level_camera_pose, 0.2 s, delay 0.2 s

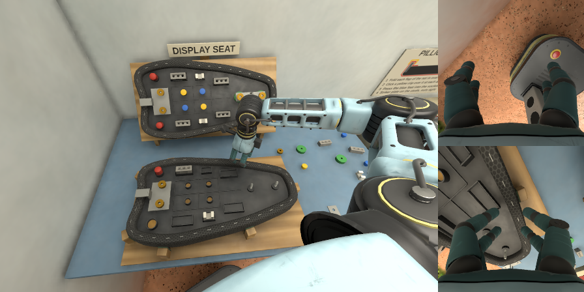R 85 526 387, 1 100 4, 48 -4 88, 36, tips 18 -26 131, 19 26 131, -19 26 131, -19 -25 131. L -285 966 -220, 0 100 0, 54 0 84, 112, tips 19 66 131, 19 -66 131, -19 -66 131, -19 66 131. Base. Head -29 50. Camera 1452, 0 77 64, 100 0 0
R521631347501600504548496588036t500500500i500500500m500500500r500500500 L429742195500600500554500584112t500500500i500500500m500500500r500500500 B500500500 E500500

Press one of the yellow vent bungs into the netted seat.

R556633350502600502571497571037t500500501
